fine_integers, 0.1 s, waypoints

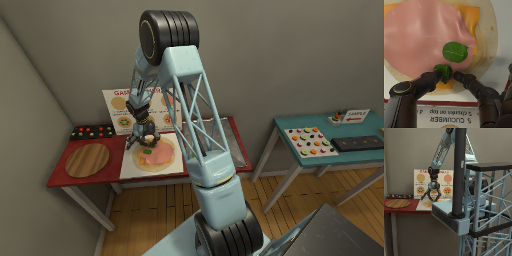R 683 -50 48, -1 -2 -100, 53 85 -2, 20, tips 0 -23 176, 30 117 163, 0 20 178, -30 121 160. Base. Camera 5 154 839, 56 -43 -71, -60 -80 0
68332,-4961,4799,-8713,-30167,330,1960,0,-2268,17588,3034,11679,16314,0,2023,17804,-3034,12095,16034,0,0,0

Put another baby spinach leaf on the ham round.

68354,-4911,4843,-8711,-30166,335,2423,0,-2471,17604,3034,12504,15651,0,2193,17826,-3034,12371,15768,-29,-2,6
